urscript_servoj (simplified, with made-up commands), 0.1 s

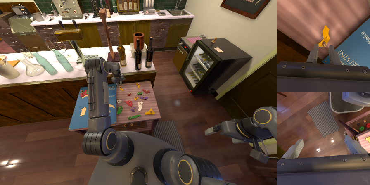R joints -5 -21 -16 127 -27 73 -2, 236 -330 287, 0 0 -100, 0 100 0, 110. L joints 12 57 -13 65 -10 53 47, 578 377 50, 0 0 -100, -87 50 0, 27. Torso joints 494. Base. Camera 43 20 766, 56 16 -81, 28 -96 0
right: servoj([-0.0953, -0.3748, -0.2790, 2.2081, -0.4697, 1.2669, -0.0317])
right: rq_move(0)
left: servoj([0.2128, 0.9958, -0.2336, 1.1346, -0.1668, 0.9185, 0.8126])
left: rq_move(192)
set_torso([0.494])
set_base([0.000, 0.000, 0.0000])

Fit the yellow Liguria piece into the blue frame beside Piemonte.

left: servoj([0.2135, 0.9960, -0.2341, 1.1398, -0.1677, 0.9073, 0.8130])
set_base([0.000, 0.000, -0.0003])
